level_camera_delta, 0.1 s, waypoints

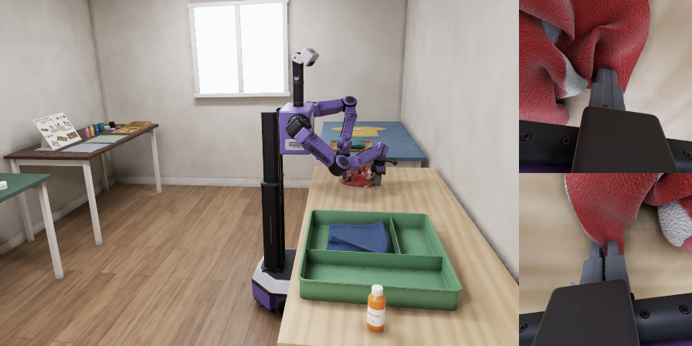R 657 814 2332, -1 99 13, -7 -13 99, 7. L 487 814 2462, 0 100 0, -100 0 -4, 0. Base. Camera 831, -1 30 95, 100 4 0

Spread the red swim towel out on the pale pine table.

R500502501500500500501 L496496500500500496523 B500500500
